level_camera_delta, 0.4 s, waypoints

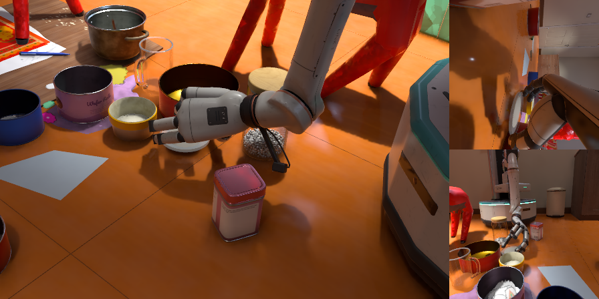R -40 671 926, -32 61 73, -94 -9 -33, 102, tips 20 4 176, 34 131 177, 9 125 178, -15 59 82, -31 59 74. Camera 713, 4 61 79, 100 -7 0

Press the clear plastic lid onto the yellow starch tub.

R490466473481504494485t500507500i499493500m500500500r500500500l501500500
